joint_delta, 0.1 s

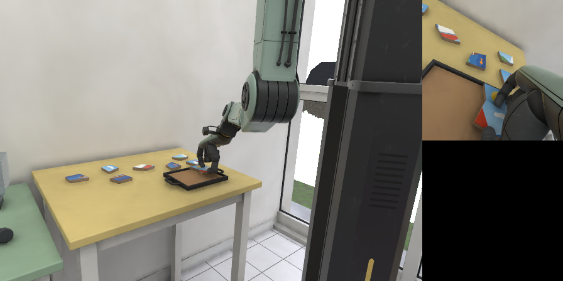R joints 74 -8 90 20 -50 -28, 267 -377 781, 5 5 -100, 60 -80 -1, 24, tips 23 26 129, 23 85 130, 8 54 76, -14 51 68. Torso joints 787. Camera 94 597 1138, 16 -96 -24, -98 -17 4

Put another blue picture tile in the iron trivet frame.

R501503497500500499485t500504499i501497498m500500500r500500500
